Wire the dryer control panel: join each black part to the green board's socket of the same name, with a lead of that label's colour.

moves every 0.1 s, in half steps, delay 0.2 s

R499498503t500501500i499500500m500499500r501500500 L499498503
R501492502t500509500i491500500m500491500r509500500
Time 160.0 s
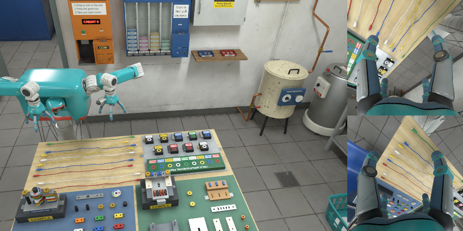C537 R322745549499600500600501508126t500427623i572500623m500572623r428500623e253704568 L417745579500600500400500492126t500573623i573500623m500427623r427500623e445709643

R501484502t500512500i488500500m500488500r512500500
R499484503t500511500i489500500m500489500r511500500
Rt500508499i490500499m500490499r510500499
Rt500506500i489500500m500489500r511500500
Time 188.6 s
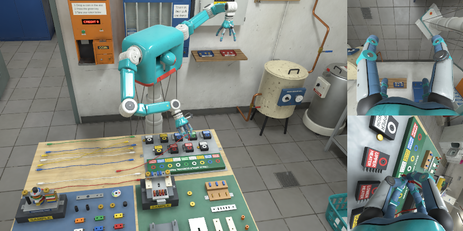C537 R533788573545570445476450417001t500498620i512500621m500513621r494500623e445736577 L601683736500600500442500419126t500573623i573500623m500427623r427500623e574655798

R499528503t500524480i466500470m500466470r536500463
R498506501t500520484i470500476m500470476r532500470
hold
L498498501
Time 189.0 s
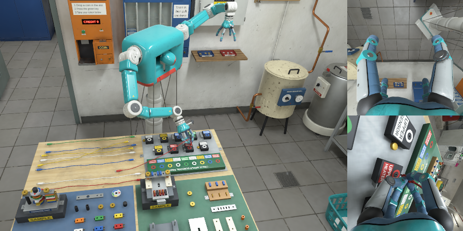C537 R535798575546569445477449417001t500499620i512500621m500513621r494500623e446739580 L601683736500600500442500419126t500573623i573500623m500427623r427500623e574655798

hold
hold
hold
R496504500
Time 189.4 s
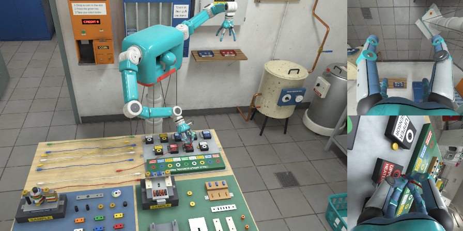C537 R535798576546569445477449417001t500499620i512500621m500513621r494500623e446739580 L601683736500600500442500419126t500573623i573500623m500427623r427500623e574655798

R491510500503500501500
R494512501
R497510499
R498508501
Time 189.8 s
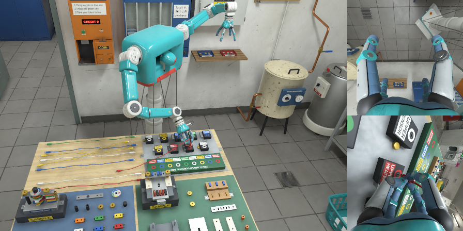C537 R534800576546570446477450416001t500499620i512500621m500513621r494500623e446740580 L601683736500600500442500419126t500573623i573500623m500427623r427500623e574655798

R499508503
R499508503
R498506501
R498506501t500522481i467500471m500466471r535500464
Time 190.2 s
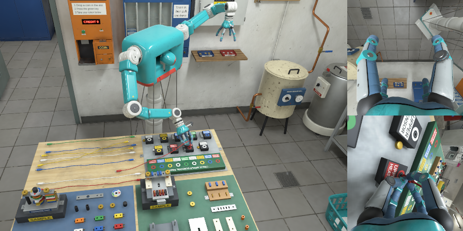C537 R534802576546570445477450417001t500499620i512500621m500513621r494500623e446740581 L601683736500600500442500419126t500573623i573500623m500427623r427500623e574655798

Rt500525477i464500466m500463465r538500458
Rt500527474i462500461m500461460r540500452
Rm500461461
hold
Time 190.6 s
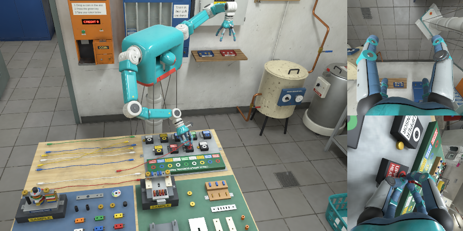C537 R534803576546570445477450417001t500499620i512500621m500513621r494500623e446741582 L600683736500600500442500419126t500573623i573500623m500427623r427500623e574655798

R499502498r539500453
R499506498
R499512498
R499516498
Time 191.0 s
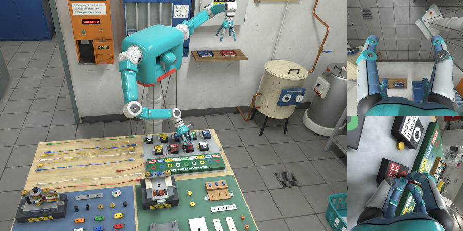C537 R534803576546570445477450417001t500499620i512500621m500513622r494500623e446741582 L600683736500600500442500419126t500573623i573500623m500427623r427500623e574655798

R499518498
R499518498
R499522498
hold
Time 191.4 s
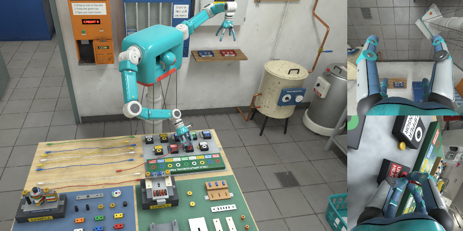C537 R534804576546569445477449417001t500500620i512500621m500514622r494500622e446742582 L600682736500600500442500419126t500573623i573500623m500427623r427500623e574655798

R499522498
hold
hold
Rm500460460
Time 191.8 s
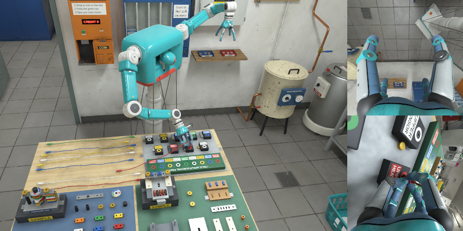C537 R534804576547569445477449417000t500500619i512500621m500514622r494500622e446742583 L600683736500600500442500419126t500573623i573500623m500427623r427500623e574655798

R497514499
R497506499e503496496
R497498499e503494494
R497494499e502496495
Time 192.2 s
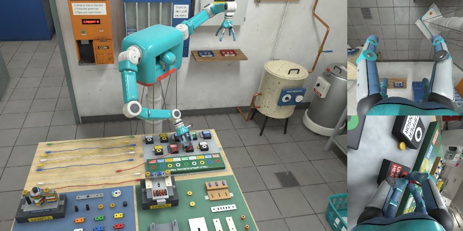C537 R534804576547569445477449417000t500500619i512500621m500514622r494500622e446741582 L600683736500600500442500419126t500573623i573500623m500427623r427500623e574655798

hold
Rt500522481i467500470m500464469r536500463
Rt500521482i468500471m500465471r535500465
R500494500t500523478i465500466m500463465r538500459
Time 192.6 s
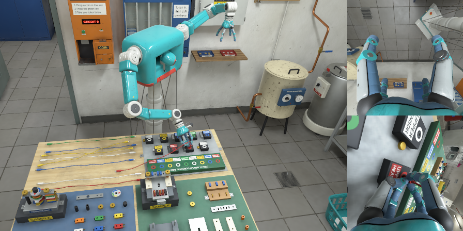C537 R534804576546570446478450416000t500500619i512500621m500514622r494500622e446741581 L601683736500600500442500419126t500573623i573500623m500427623r427500623e574655798

Rt500524477i464500464m500462463r538500457
Rt500515486i471500476m500469475r530500471
R498496501t500495499i491500494m500489493r507500492
Rt500480503i508500501m500505500r487500500
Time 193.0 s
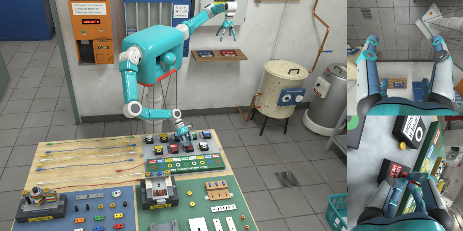C537 R534804576546571446478450416000t500500619i512500621m500514622r494500622e446741582 L601683736500600500442500419126t500573623i573500623m500427623r427500623e574655798

R498496501t500479505i511500502m500509502r485500502
R498494501i511500502m500509502r487500502
R497488504i508500502m500508502
R489472513i502500500m500502500
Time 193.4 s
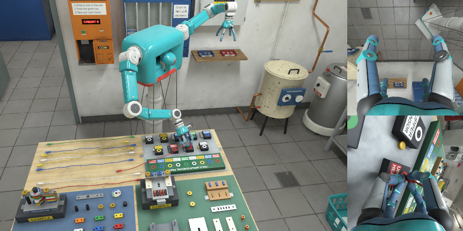C537 R534803575546570446477450416023t500483622i518500622m500519622r483500622e446741581 L600683736500600500442500419126t500573623i573500623m500427623r427500623e574655798

R478450519t500499500
R461422513m500498500e466474471
R445404496499498503500i499500500e454452455
R424416467504488519500e439422440
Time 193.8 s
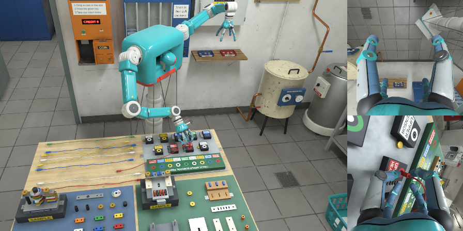C537 R531795578546570446478450416031t500479623i522500623m500523623r478500623e441738578 L601683736500600500442500419126t500573623i573500623m500427623r427500623e574655798

R406440442509476536500e428394433
R398460433512470546500e428382441
R401474434513470548500e438386459
R405480436514470550500e450396473
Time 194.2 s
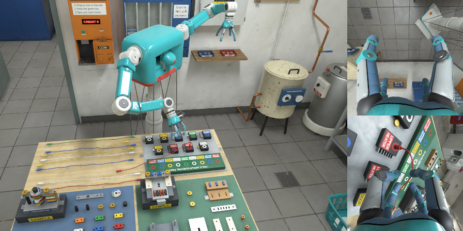C537 R513780570538580454497451413030t500478623i522500623m500522623r478500623e427717565 L600683736500600500442500419126t500573623i573500623m500427623r427500623e574655798

R410486441514468550500e468412484
R413490443513468548500e479430491
R415494447511468549500
R415494447512468550500
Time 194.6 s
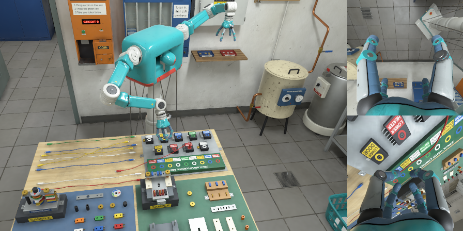C537 R492776556514594469534466412030t500478623i522500623m500522623r478500623e418696560 L600683736500600500442500419126t500573623i573500623m500427623r427500623e574655798

R415494447512468550500
R416498448512468550500
R414500449512468550500
R413500448513468548500
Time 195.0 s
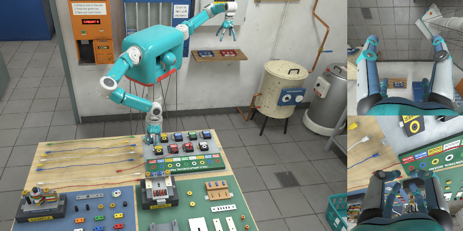C537 R472776544484596478563492422030t500478623i522500623m500522623r478500623e417690560 L601683736500600500442500419126t500573623i573500623m500427623r427500623e574655798

R408504446513468548500
R402508443511468549500
R398512440510470547500
R398522445508478535500
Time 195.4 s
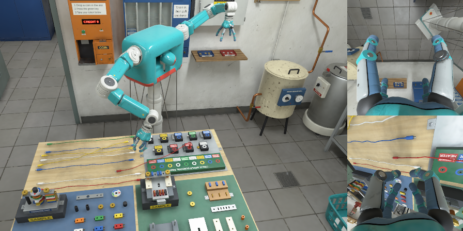C537 R451776532454587480576526440030t500478623i522500623m500522623r478500623e417691560 L601683736500600500442500419126t500573623i573500623m500427623r427500623e574655798

R404532451505486522500
R429536464e495512503
R460536481499498503500
R484520493
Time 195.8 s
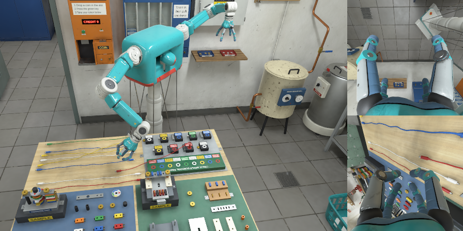C537 R430782520439575477575547453030t500478623i522500623m500522623r478500623e416694561 L600683736500600500442500419126t500573623i573500623m500427623r427500623e574655798

hold
hold
hold
R502516508
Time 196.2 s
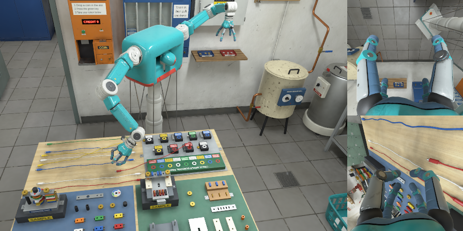C537 R426786519438575476575547453030t500478623i522500623m500522623r478500623e416695561 L601683736500600500442500419126t500573623i573500623m500427623r427500623e574655798

R506538515500498500500
R509560520
R507572521500498500500
R505576518
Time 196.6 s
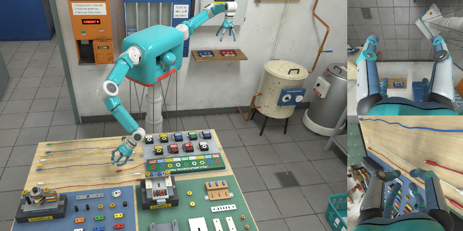C537 R427792521439575476575547454030t500478623i522500623m500522623r478500623e419701561 L600683736500600500442500419126t500573623i573500623m500427623r427500623e574655798

R503572514
R502556508
R499538503
R500518500
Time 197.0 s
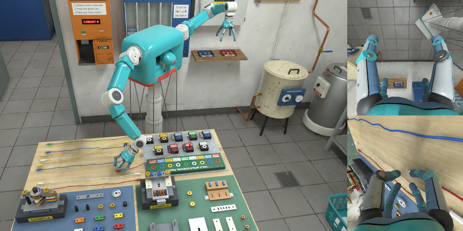C537 R429808524439575475576547455030t500478623i522500623m500522623r478500623e424713563 L600683736500600500442500419126t500573623i573500623m500427623r427500623e574655798

Rm500503501
Ri505500502m500505502
R497508504502498499500m500506502
Ri507500503m500507503
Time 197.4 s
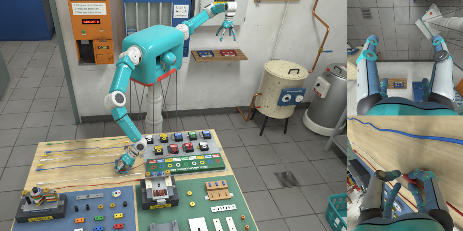C537 R429811524439575475576547454025t500478623i518500621m500517621r478500623e425715564 L601683736500600500442500419126t500573623i573500623m500427623r427500623e574655798

Rm500508503
Ri509500504m500509503
R497506504m500510503
R497504504i510500505m500510504
Ri511500505m500511504
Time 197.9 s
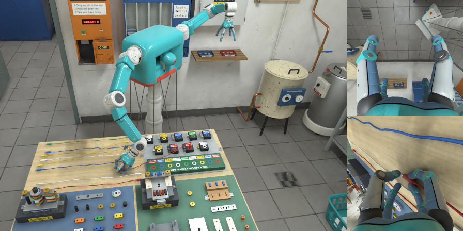C537 R429811524439575475576547455025t500478623i517500621m500518621r478500623e424714564 L601683736500600500442500419126t500573623i573500623m500427623r427500623e574655798

R498504501i512500504m500512504
Ri513500504m500512504
Ri514500504m500513504
Rt500505500i502500503m500503503r504500500
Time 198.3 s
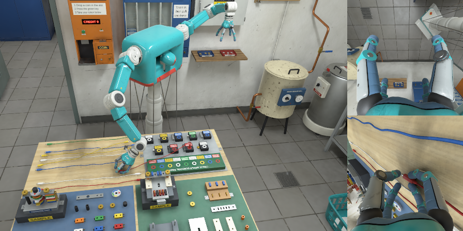C537 R429811524439575475576547455027t500478623i518500623m500519622r478500623e424714564 L601683736500600500442500419126t500573623i573500623m500427623r427500623e574655798

Ri498500501m500498501r505500500
Rt500506500i496500501m500497501r505500500
R497506502t500506500i494500500m500495500r506500500
Rt500505500i501500500m500501500r506500500
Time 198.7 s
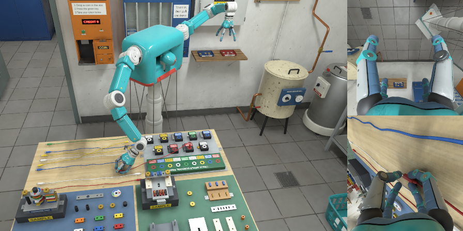C537 R429811524439575475576547455019t500483623i515500623m500516623r482500623e424714564 L601683736500600500442500419126t500573623i573500623m500427623r427500623e574655798

Rt500506500i501500500r506500500
Rt500506500m500502500r506500500
Rt500506500i501500500r506500500
Rt500506499r506500499
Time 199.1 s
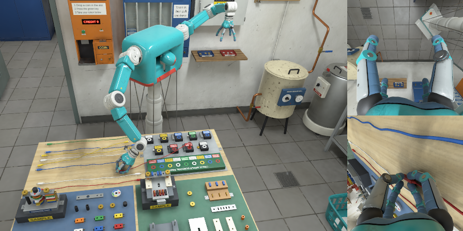C537 R429811524439575475576547455012t500490624i515500623m500516622r488500624e424714564 L601683736500600500442500419126t500573623i573500623m500427623r427500623e574655798

Rt500505499r506500499
Rt500502499i499500500m500501501r504500499
Rt500514490i481500489m500482490r521500486
Rt500526479i466500473m500467475r535500467
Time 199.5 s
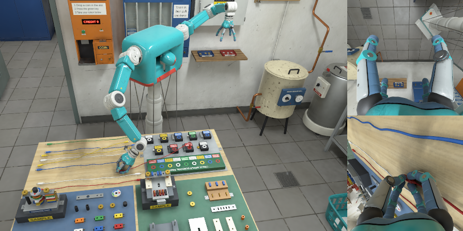C537 R429811524439575475576547455009t500494624i515500623m500516622r492500624e424714564 L601683736500600500442500419126t500573623i573500623m500427623r427500623e574655798

Rt500532469i459500458m500459460r541500451
Rt500530471i461500460r540500452
Rt500528473m500461462r539500453
hold
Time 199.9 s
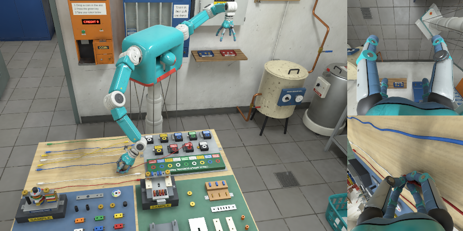C537 R429811524439575475576547455002t500498620i512500622m500513621r494500622e425714564 L601683736500600500442500419126t500573623i573500623m500427623r427500623e574655798

Rt500527474
hold
R499498503
R501476502
R508448502r539500454
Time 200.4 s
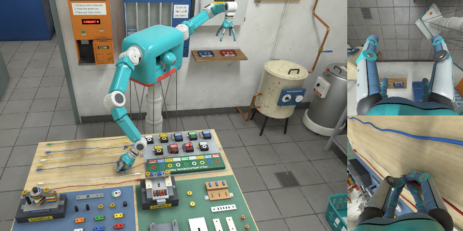C537 R429811524439575475576547455001t500499620i512500622m500514621r494500622e424714564 L601683736500600500442500419126t500573623i573500623m500427623r427500623e574655798

R527416503500502496500t500522480i465500468m500465470r536500463
R547396506500504491500t500519485i470500475m500470477r532500471e486426483
R569400509501508481500t500520483i468500473m500468474r533500468
R587416513501512469500t500523480i465500467m500465469r536500462
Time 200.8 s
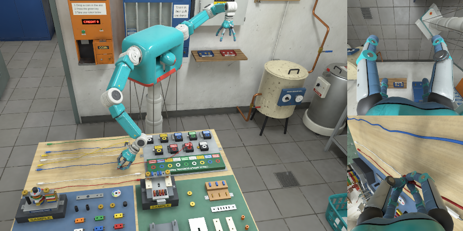C537 R433798525441577475577545455001t500499620i512500622m500514621r494500622e420702561 L600683736500600500442500419126t500573623i573500623m500427623r427500623e574655798

R600434515502514462500i465500468m500465470r536500463
R610446516500516459500t500519484i469500474m500469475r533500469
R615460518501518456500t500518485i470500475m500470477r532500471
R617468517502518455500
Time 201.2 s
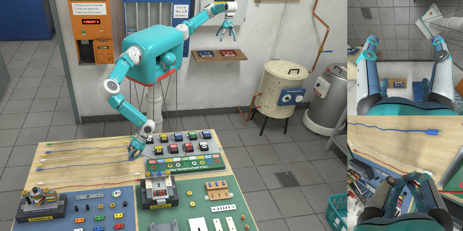C537 R454781528459589480581526447001t500499620i512500622m500514621r494500622e420693559 L600683736500600500442500419126t500573623i573500623m500427623r427500623e574655798

R617476517501518453500
R618480519500518452500
R618482519500518452500
R621484520502518451500e524514498
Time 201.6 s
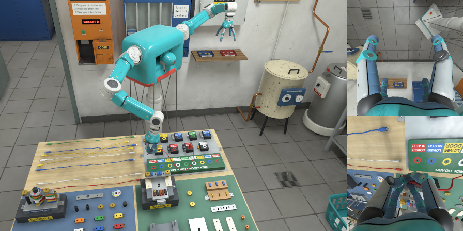C537 R481776532489598485577499436001t500499620i512500622m500514621r494500622e424694559 L601683736500600500442500419126t500573623i573500623m500427623r427500623e574655798

R621486520502518451500
R621486520500518452500t500520484i468500473m500468475r534500468
R621488520499518453500t500519485i470500475m500470476r532500470
R621488520500518454500t500520484i468500473m500468474r534500468
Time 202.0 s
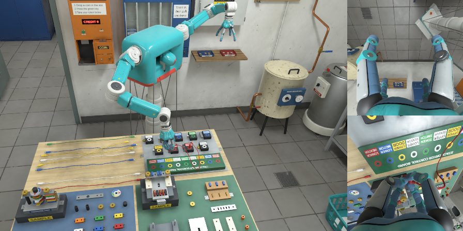C537 R509773536524596485562473426001t500499620i512500622m500514621r494500622e430699559 L601683736500600500442500419126t500573623i573500623m500427623r427500623e574655798

R623488519501516456500t500522480i465500467m500465469r537500462
R624490518501516456500t500525476i462500462m500462463r539500456
R625490519501516461500t500525474i461500459m500461461r540500453
R624492520499512466500t500525475
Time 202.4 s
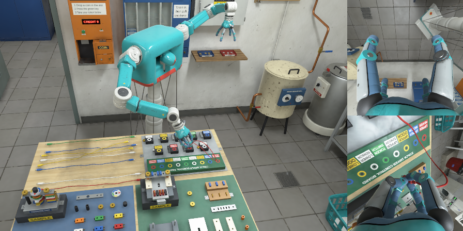C537 R537770540552583480539456419001t500500620i511500622m500514621r494500622e442710561 L600683736500600500442500419126t500573623i573500623m500427623r427500623e574655798

R620492518499508478500
R612498516499504489500t500524476
R585504512
R554510511
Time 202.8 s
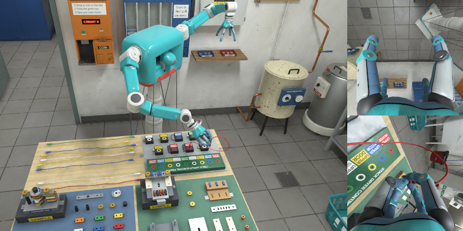C537 R565769543567570476522450416000t500501619i511500622m500514622r494500622e462718569 L600683736500600500442500419126t500573623i573500623m500427623r427500623e574655798

R524506505t500523479i464500463m500462465r538500458
Rt500518485i468500473m500467474r534500468
Rt500517486i470500475m500469476r532500471
hold
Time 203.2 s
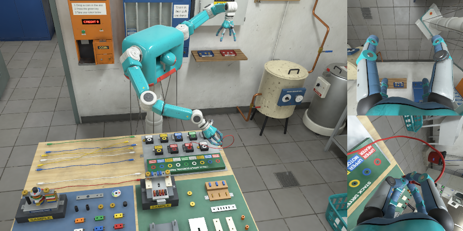C537 R576771545567570475522449417000t500501619i511500622m500514622r494500622e470718573 L601683736500600500442500419126t500573623i573500623m500427623r427500623e574655798

hold
Rt500516487i471500476m500470477r532500472
Rt500515489i473500479m500472480r530500475
Rt500514489i474500480m500473481r529500476
Rt500513490i475500482m500474483r528500478
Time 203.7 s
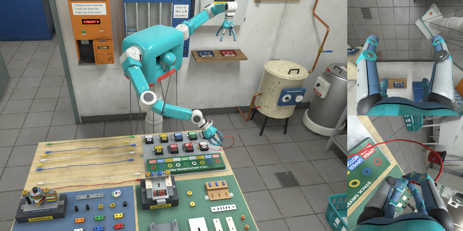C537 R576771545567570475522449417000t500500619i511500622m500514622r493500623e470718573 L601683736500600500442500419126t500573623i573500623m500427623r427500623e574655798

Ri476500482m500475483r527500478
Rt500512491i476500483m500476484r526500479
Ri477500483r526500480
hold
R500498500i477500484m500477485
R500506500e500514504 L498506501e503512501
R498518501i478500484e500540512 L498520501e506532499
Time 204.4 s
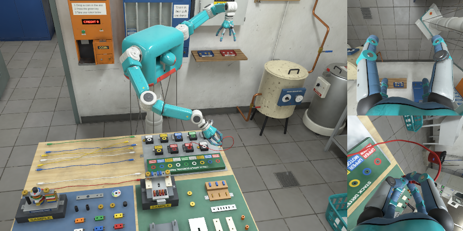C537 R576771545567570475522449417001t500500619i511500622m500514622r493500623e470718573 L601683736500600500442500419126t500573623i573500623m500427623r427500623e574655798

R498534501t500511492r525500481e498562517 L498534501e506546499
R500546500e501570518 L498546501e504552500
R498550501e502570520 L498550501e504556500
R498542501e501560513 L499542503e504552500
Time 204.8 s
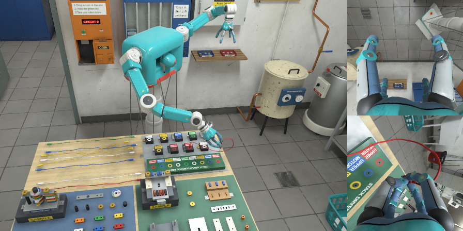C537 R576777545567570475522449417001t500500619i511500622m500514622r493500623e471730576 L601689736500600500442500419126t500573623i573500623m500427623r427500623e575664798

R498538501e501556511 L499538503e504550500
R498534501e500554509 L498536501e505548497
R498538501e501554511 L498538501e505550497
R500536500e501554511 L498536501e505550497
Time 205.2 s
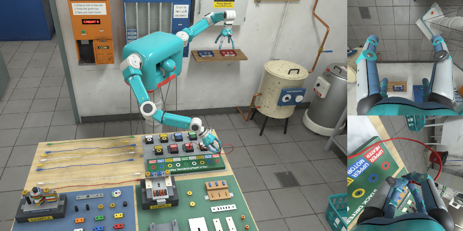C537 R576788545567570475522449417001t500500619i511500622m500514622r493500623e471743579 L601699736500600500442500419126t500573623i573500623m500427623r427500623e576675798

R500536500e502556512 L498536501e507552496
R499530503e502556512 L498532501e510554494
R498518501e502544512 L498518501e508542493
Re503524510 L498504501e505518497
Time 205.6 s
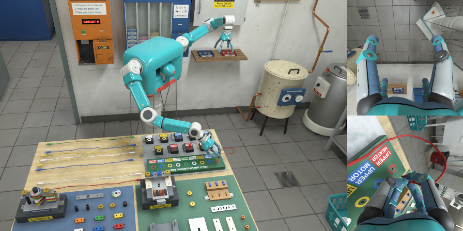C537 R576797545567570475522449417001t500500619i511500622m500514622r493500623e471755581 L601708736500600500442500419126t500573623i573500623m500427623r427500623e578687797

hold
hold
hold
R498498501
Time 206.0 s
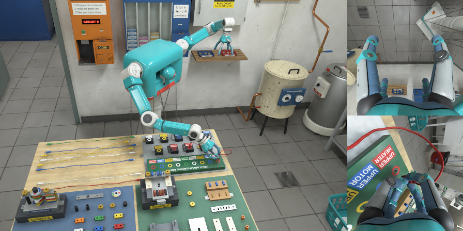C537 R576798545567570475522449417001t500500619i511500622m500514622r493500623e472758582 L601709736500600500442500419126t500573623i573500623m500427623r427500623e579689796

hold
hold
hold
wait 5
R500502504506500499500
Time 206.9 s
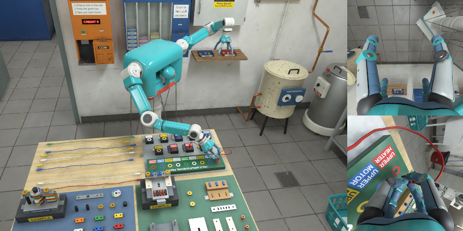C537 R576798545567570475522449417001t500500619i511500622m500514622r493500623e472758582 L601710736500600500442500419126t500573623i573500623m500427623r427500623e579689796

R502506508512500498500
R502508508513500499500
R500508509511500499500
R498510505506500499500
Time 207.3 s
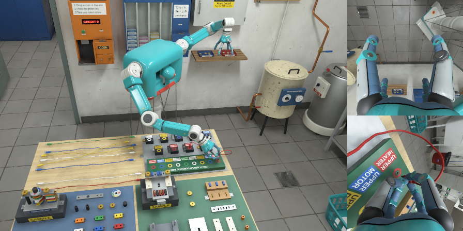C537 R576800546568571480522455413001t500500619i511500622m500514622r493500623e472758583 L601710736500600500442500419126t500573623i573500623m500427623r427500623e579689796

R498514501
R498510501
R498508501
R498508501
